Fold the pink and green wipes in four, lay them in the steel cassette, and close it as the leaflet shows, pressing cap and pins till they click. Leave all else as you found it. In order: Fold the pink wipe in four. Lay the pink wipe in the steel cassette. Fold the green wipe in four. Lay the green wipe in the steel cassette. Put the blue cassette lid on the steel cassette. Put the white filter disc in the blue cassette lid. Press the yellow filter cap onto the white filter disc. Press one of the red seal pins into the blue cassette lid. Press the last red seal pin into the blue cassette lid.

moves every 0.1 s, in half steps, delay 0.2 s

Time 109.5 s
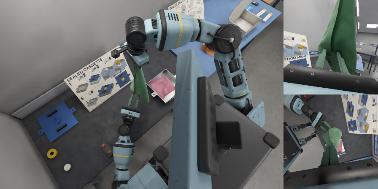C565 R499652357500600500442500582002e575605359 L495717355524473593597500475027e481741227

hold
hold
hold
L501512503
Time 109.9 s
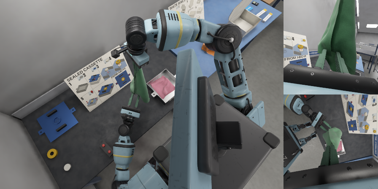C565 R499652357500600500442500582002e575605359 L495717355524473593597500475027e481741227

L502522505
L500518504
L501506503
hold
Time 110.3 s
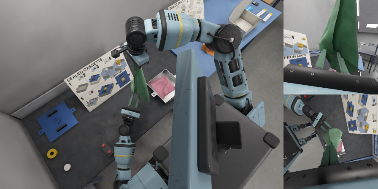C565 R499652357500600500442500582002e575605359 L496720355524474593597500475027e483742228

hold
hold
hold
hold
